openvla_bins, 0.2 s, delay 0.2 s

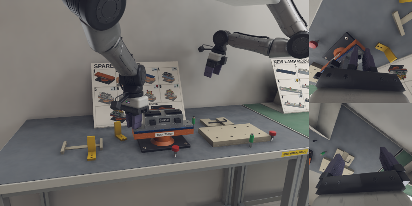R 289 -151 1162, -19 90 40, 58 -23 78, 94. L -72 74 817, 0 96 28, -78 -17 60, 15. Base. Camera 392, 0 -96 -28

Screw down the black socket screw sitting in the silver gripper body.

128 128 128 128 128 128 255 131 128 128 128 64 109 1 128 128 128
